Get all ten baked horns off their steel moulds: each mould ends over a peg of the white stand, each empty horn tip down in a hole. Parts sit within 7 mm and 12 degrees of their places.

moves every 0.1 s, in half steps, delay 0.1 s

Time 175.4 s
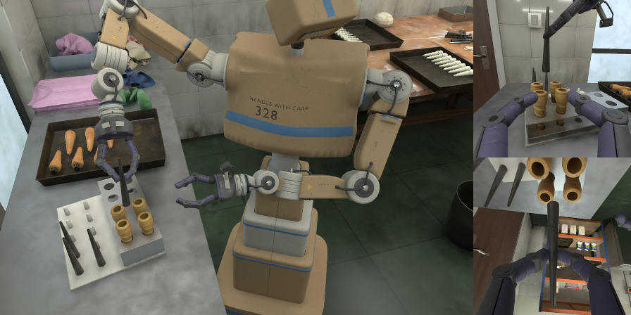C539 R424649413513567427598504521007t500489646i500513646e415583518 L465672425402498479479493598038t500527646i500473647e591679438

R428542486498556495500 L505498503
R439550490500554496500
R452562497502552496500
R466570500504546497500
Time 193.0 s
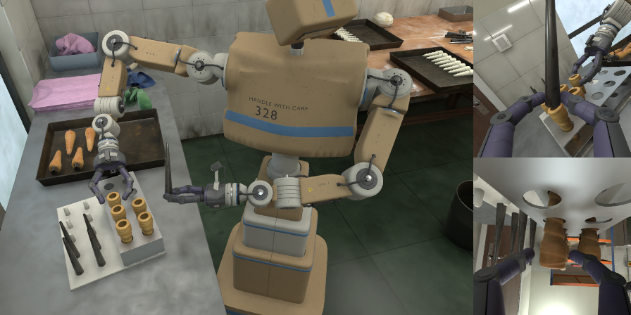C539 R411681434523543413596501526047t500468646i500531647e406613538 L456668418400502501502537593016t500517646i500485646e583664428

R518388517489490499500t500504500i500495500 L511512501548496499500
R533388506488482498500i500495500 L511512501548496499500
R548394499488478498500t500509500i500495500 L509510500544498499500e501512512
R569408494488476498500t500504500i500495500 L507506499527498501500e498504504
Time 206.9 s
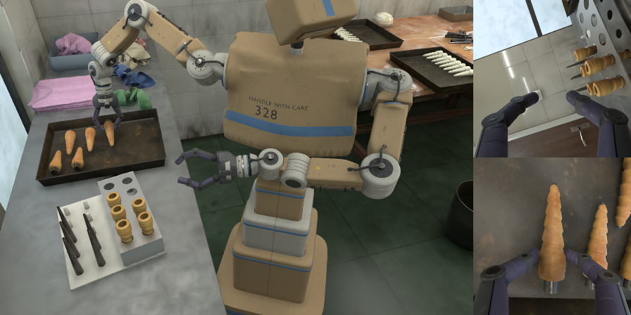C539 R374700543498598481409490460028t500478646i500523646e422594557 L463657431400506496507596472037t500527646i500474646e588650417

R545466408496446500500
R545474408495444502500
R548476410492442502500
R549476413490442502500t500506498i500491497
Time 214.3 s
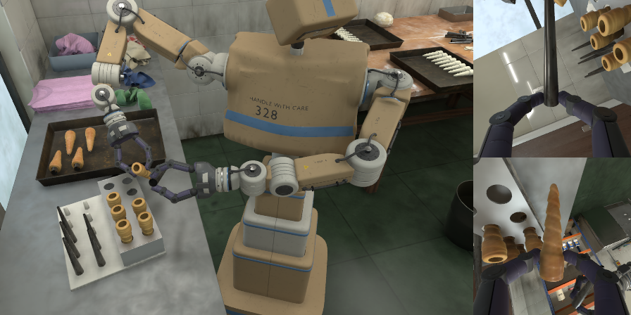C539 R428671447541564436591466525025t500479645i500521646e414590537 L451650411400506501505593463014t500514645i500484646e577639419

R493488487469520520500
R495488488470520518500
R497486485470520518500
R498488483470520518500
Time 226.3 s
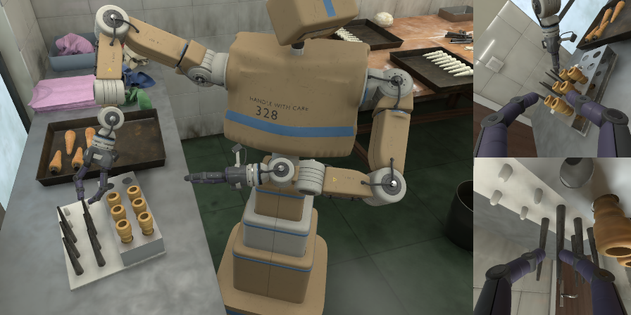C539 R393681434470578445592508461022t500480646i500519646e411588514 L470661428401515505515580558036t500527646i500474646e595662422

R472504599540482506500t500495500i500506500e523462517 L497488514455504499500
R468512598542480507500t500495500i500506500e520472506 L498488512456504497500
R465516595541478504500t500495500i500506500e514480499 L497486514458504498500
R463514591539478503500t500493500i500507500 L497488514457504500500
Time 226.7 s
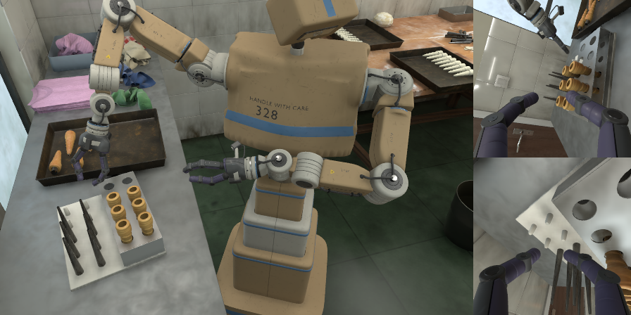C539 R386684455474590466596520480034t500475646i500525646e416581518 L469659430402518503518594529036t500527646i500474646e593656419

R459514589538478502500 L494488515455506499500
R459512585536480501500t500494500i500506500 L492488514456506497500
R458510582534480500500t500496500 L491488513458506498500
R455508580534478500500i500503500 L486490513458506498500
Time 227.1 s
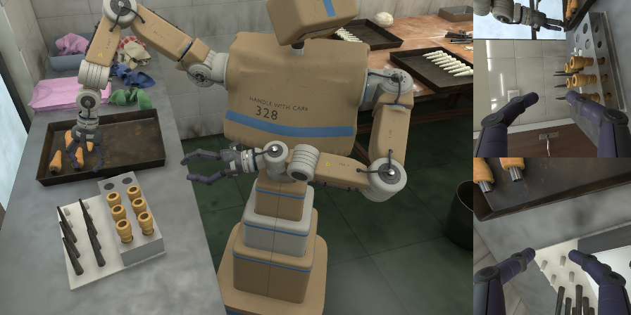C539 R376688474477597487597523502047t500468646i500531646e417580516 L467657433402520501520598496036t500527646i500474646e590651417

R452506581534476500500 L484492514461506497500
R448506581534478500500 L489494508474504497500
R444510579532480499500 L498496504
R450522573525488500500
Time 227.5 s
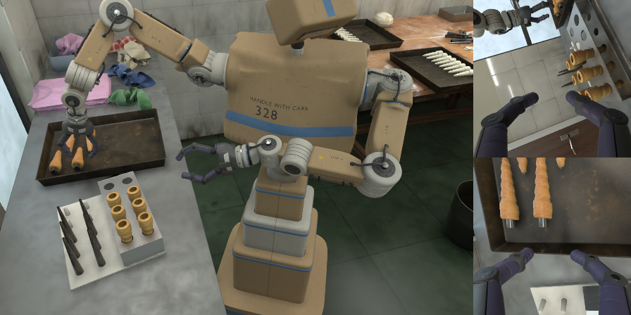C539 R364690492479597508595519523049t500467646i500533646e415583510 L464657434402522500521595476036t500527646i500474646e587648417

R458530561518496501500
R477520538
hold
R504494502501500503500
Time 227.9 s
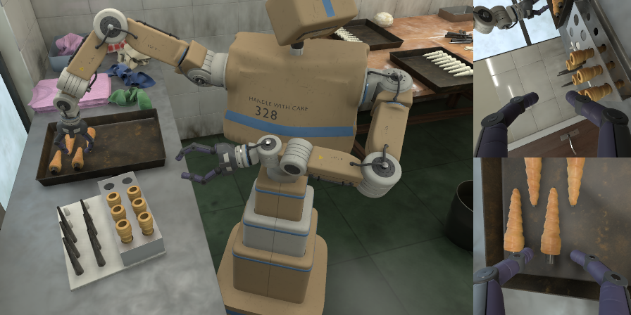C539 R358695500479597515595516527049t500467646i500533646e412588508 L464657434402522500521595476036t500527646i500474646e587648417

hold
hold
R495516504
R490536510e483534489
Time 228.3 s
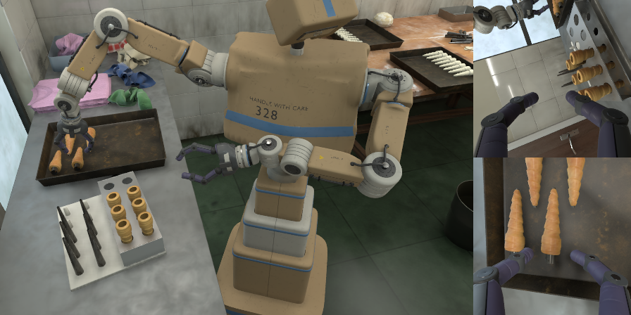C539 R358697501478596516595517527049t500467646i500533646e411589508 L464657434402522500521595476036t500527646i500474646e587648417

R489544512
R492544511
R494538508
R496530507
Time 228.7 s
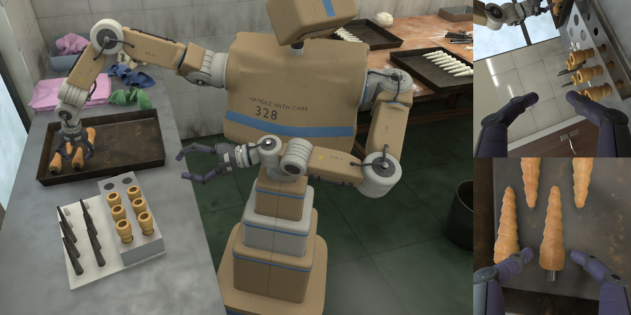C539 R355707503479596516595517527049t500467646i500533646e407597506 L464657434402522500521595476036t500527646i500474646e587648417

R500514504
Rt500505500i500495500
R502496501
Rt500505500
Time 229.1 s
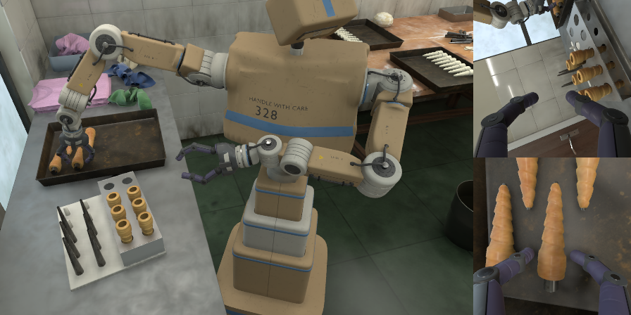C539 R354709503478596516595517527043t500470646i500530646e407599506 L464657434402522500521595476036t500527646i500474646e587648417

Rt500505500i500495500
Rt500505500i500495500
Rt500505500i500495500
Rt500505500i500495500
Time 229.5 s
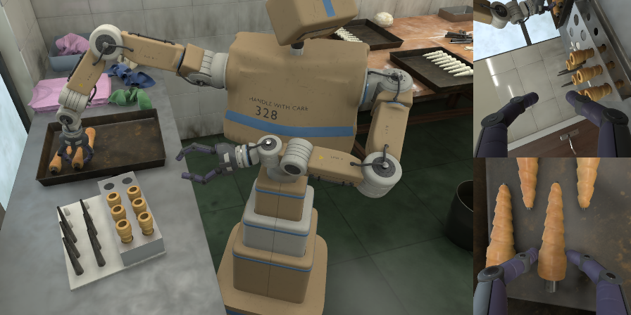C539 R354709503478596516595517527033t500476646i500525647e407599506 L464657434402522500521595476036t500527646i500474646e587648417

Rt500501500i500499500
Rt500503499i500495499
Rt500506498i500491497
R506490501
R519466490499504497500t500507498i500491497
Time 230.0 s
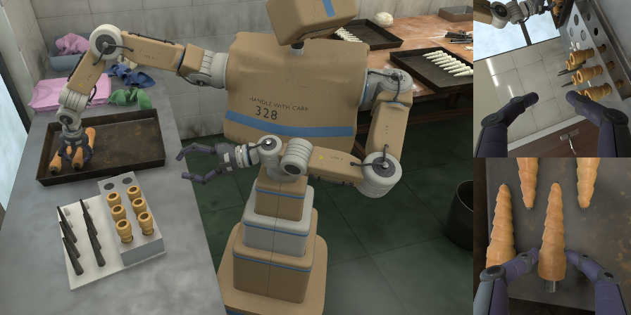C539 R355709503478596516595517527029t500477646i500523646e407599507 L464657434402522500521595476036t500527646i500474646e587648417

R538440480497508494500
R562430465490516488500i500492498
R581432455489524483500
R592440447487528477500
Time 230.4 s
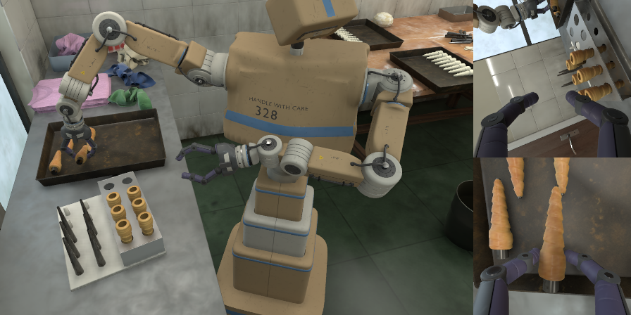C539 R367696495488599512598511515027t500478646i500522646e412587509 L464657434402521500521595476036t500527646i500474646e587648417

R594450444488528476500
R597454441489526474500
R600456440491522475500e516478504
R601458438492518473500e513484500
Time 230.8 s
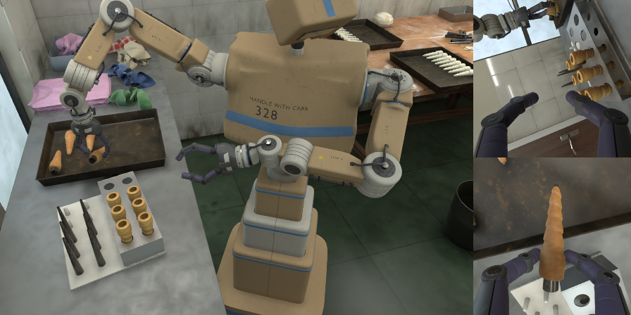C539 R388686482506600504600494496026t500479646i500522646e417580512 L464657434402522500521595476036t500527646i500474646e587648417

R599460437493514471500e504494500
R600460436494508469500e500498496
R600460436495504468500e498502490
R598460437495498468500e496506482
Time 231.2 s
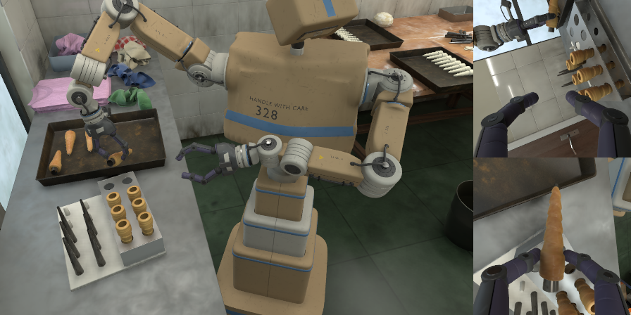C539 R409678468527596499596473489026t500479646i500521646e418578512 L464657434402522500521595476036t500527646i500474646e587648417

R598458435496492466500
R598456437497488467500
R594458439497482467500
R594456439497478467500
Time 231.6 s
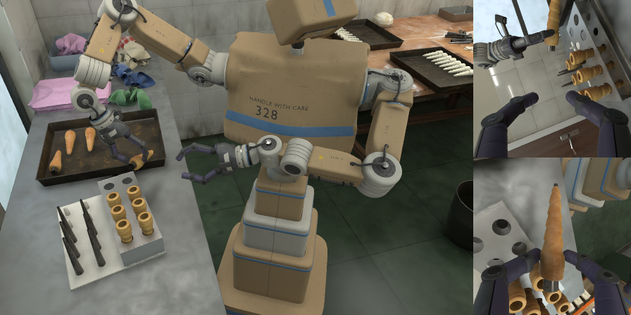C539 R430669455549587501587451498026t500479646i500521646e418579506 L464657434402522500521595476036t500527646i500474646e587648417

R592458443497474471500
R589462452497472476500
R581468464496472482500
R552480480497484489500
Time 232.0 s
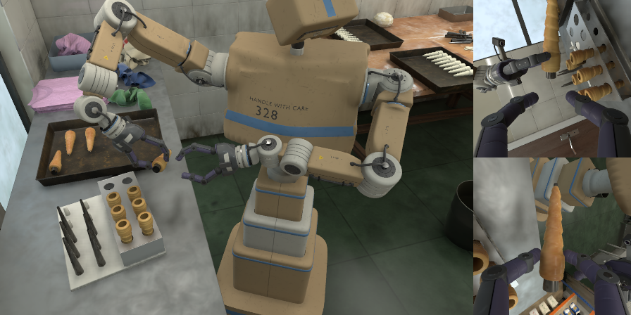C539 R449662444561578512577438515025t500479646i500521646e420581495 L464657434402522500521595476036t500527646i500474646e587648417

hold
R504496502499500497500
hold
hold
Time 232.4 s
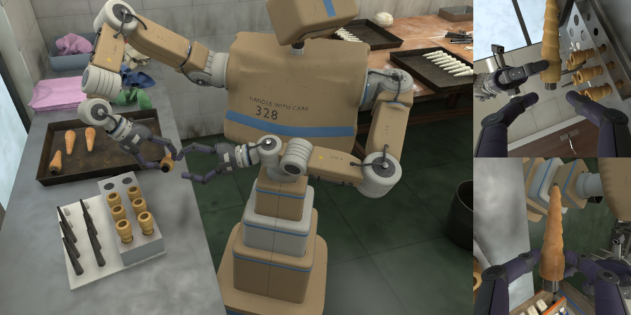C539 R451661443563577513575436517025t500479646i500521646e419581494 L464657434402522500521595476036t500527646i500474646e587648417

L487498502496504500500
L472498505494508499500
L468500505
L471504503
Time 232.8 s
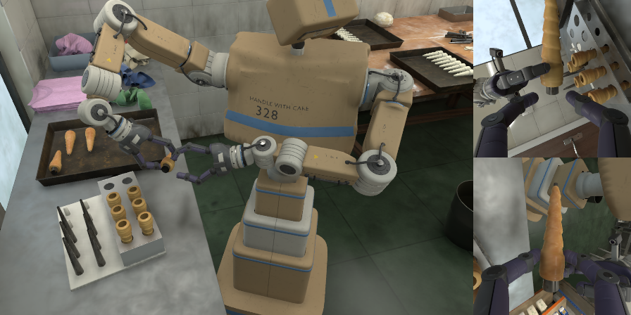C539 R451661443563577513575436517025t500479646i500521646e419581494 L459657435403522503521594473036t500527646i500474646e582646419

L473504504e471494512
L476502503
L486500501
Lt500496501i500504501
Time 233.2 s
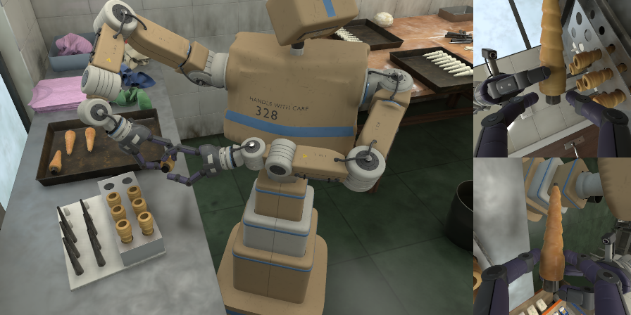C539 R451661443563577513575436517025t500479646i500521646e419581494 L453658435403522503521594473036t500527646i500474646e577646421

hold
Lt500496500i500504500
Lt500494500i500506500
Lt500494500i500506500
